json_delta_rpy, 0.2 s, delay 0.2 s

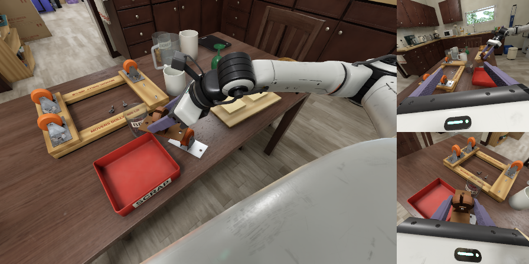R 479 -96 160, 54 49 -68, 68 -73 0, 62. L 435 345 308, 48 -86 -18, -87 -48 -1, 128. Base. Head -29 50. Camera 137 -37 501, 56 -30 -77, -48 -88 0

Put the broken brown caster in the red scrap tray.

{"right": {"position": {"x": -9.2, "y": 36.1, "z": -13.8}, "rotation": {"roll": 0.0, "pitch": 0.1, "yaw": 5.1}, "grip": 0.41}}
